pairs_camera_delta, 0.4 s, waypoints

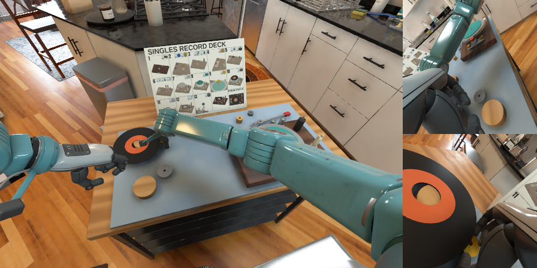R -152 28 717, 0 66 75, -40 -69 60, 19, tips 16 23 106, 17 69 107, 6 44 72. L -220 106 424, -1 66 75, -78 46 -41, 10, tips 17 -29 106, 18 -65 107, 6 -43 74. Base. Head -18 49. Camera 562, 0 -66 -75

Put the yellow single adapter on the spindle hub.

R: position x=+12 y=+0 z=+0 rotation rx=-0.6 ry=+0.1 rz=-0.1 grip=-15 thumb thumb_x=+1 thumb_y=+9 thumb_z=-2 index index_x=+1 index_y=-9 index_z=-2 middle middle_x=+0 middle_y=+0 middle_z=-5 | L: position x=+0 y=+0 z=+0 thumb thumb_x=+0 thumb_y=+0 thumb_z=+0 index index_x=+0 index_y=+0 index_z=+0 middle middle_x=+0 middle_y=+0 middle_z=+1 | base forward=+0 left=-1 turn_left=+0.0
